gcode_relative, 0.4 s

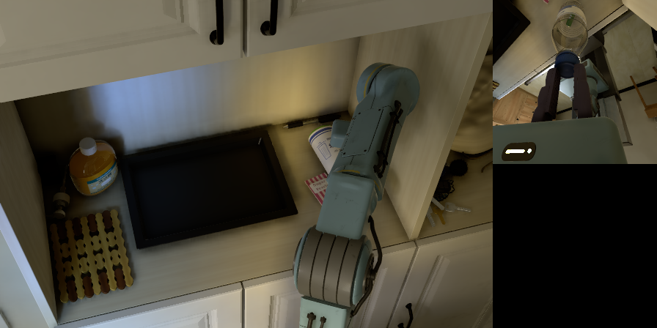R 475 -227 228, 1 1 -100, -42 -91 -1, 19. Base. Camera -236 205 1265, 59 -16 -79, -26 -97 1

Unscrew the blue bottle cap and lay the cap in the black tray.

G91 G1 X0.4 Y0.0 Z-0.6
